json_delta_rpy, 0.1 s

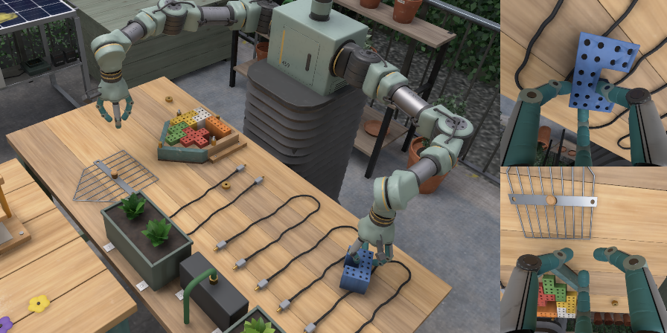R 665 -218 151, 0 0 -100, -42 -91 0, 34, tips 0 -25 146, 21 12 147, -22 13 147. L 413 584 67, 0 0 -100, 95 -32 0, 37, tips 0 26 147, 22 -13 146, -23 -14 146. Base. Camera 1223 887 1053, -55 -51 -67, -73 68 8

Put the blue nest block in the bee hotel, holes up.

{"left": {"position": {"x": -0.1, "y": -9.0, "z": 20.6}, "rotation": {"roll": 0.0, "pitch": 0.0, "yaw": 1.0}, "grip": 0.16}}
